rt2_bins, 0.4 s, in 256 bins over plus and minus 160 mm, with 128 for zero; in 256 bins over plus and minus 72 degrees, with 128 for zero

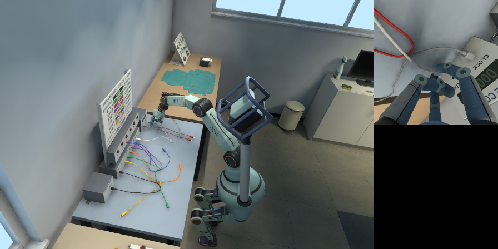R 602 -331 36, 41 -2 -91, 91 -5 41, 19, tips 0 27 107, 12 3 144, -13 4 145. Base. Camera 212 1174 1236, 6 -79 -61, -98 -16 10

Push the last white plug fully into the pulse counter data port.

0 133 120 131 128 127 127 248 128 128 130 128 128 128 128 128 128 128 128 128
